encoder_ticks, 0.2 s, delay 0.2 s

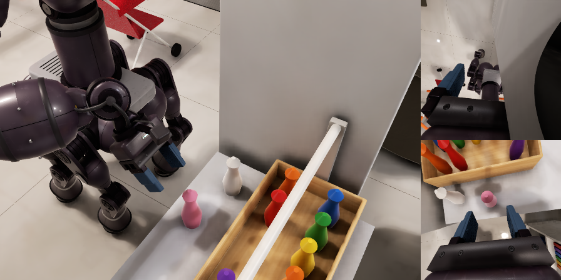R joints 33 76 -20 134 34 -70 62, 600 -320 136, 61 0 -79, 0 -100 0, 58. L joints 109 61 -63 131 97 -95 96, 523 86 297, 0 0 -100, 0 -100 0, 94. Torso joints 117. Camera 927 -657 731, -37 56 -74, 84 54 -1
2420,2915,1826,3569,2433,1257,2756,58,3285,2739,1331,3542,3154,970,3137,94,117

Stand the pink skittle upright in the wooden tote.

2456,2870,1789,3511,2412,1267,2727,58,3285,2739,1331,3542,3154,970,3136,94,117
